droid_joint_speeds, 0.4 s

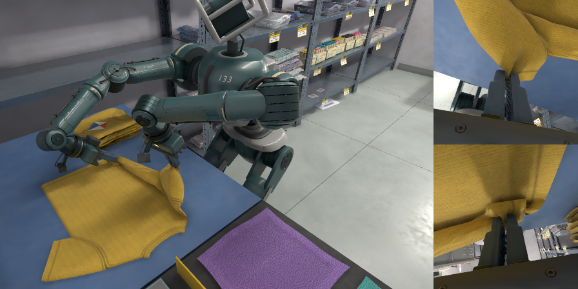R joints 98 5 -130 41 149 -115 29, 469 -123 831, -74 0 -67, 0 -100 0, 5. L joints 121 33 -116 102 -47 84 70, 381 120 902, -32 -7 -94, 23 -97 0, 5. Torso joints 247. Base. Camera 744 698 1416, -56 -61 -56, -74 68 0

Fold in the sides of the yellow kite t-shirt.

[0.00, 0.00, 0.00, 0.00, 0.00, 0.00, 0.00, 0.94, -0.14, -0.11, 0.03, -0.34, 0.08, 0.24, -0.32, 0.94, 0.000, 0.000, 0.000, 0.000]
